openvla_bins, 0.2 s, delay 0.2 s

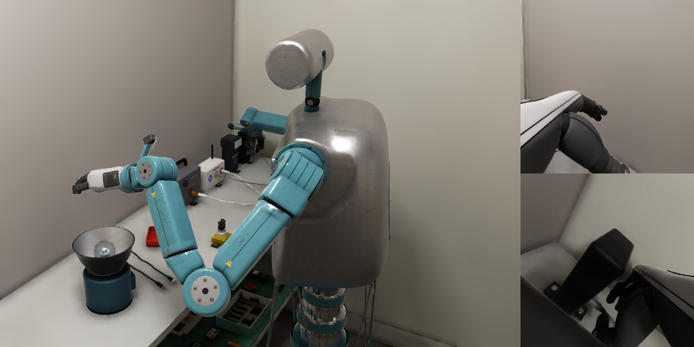R -20 -77 2216, -8 90 43, 43 -35 83, 10, tips 17 29 107, 18 65 108, 6 43 74. L -383 25 1290, -31 17 94, 94 -10 33, 96, tips 15 12 123, 21 -106 124, 4 -106 125. Base. Camera 878, 4 -91 -41

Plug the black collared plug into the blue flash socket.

133 119 108 127 119 128 15 128 128 128 128 128 128 128 127 128 128 128 128 128 128 128 255 128 128 128 128 128 128 128 128 128 128 128 128
